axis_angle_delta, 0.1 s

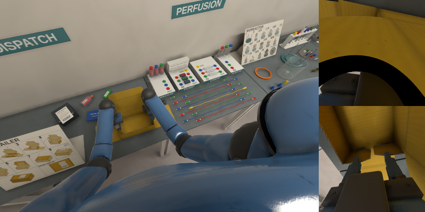R 507 -108 865, 0 0 -100, 100 -1 0, 59. L 499 117 831, -17 0 -99, -1 -100 0, 3. Base. Camera 93 -22 1668, 49 -17 -86, -33 -94 0

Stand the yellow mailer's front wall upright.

right position: -0.2 0.0 -0.6; rotation: 0.25 0.81 0.52 0.3; gripper: 6.0
left position: 0.0 0.0 -0.1; gripper: 2.8
base: 0.0 0.0 0.0
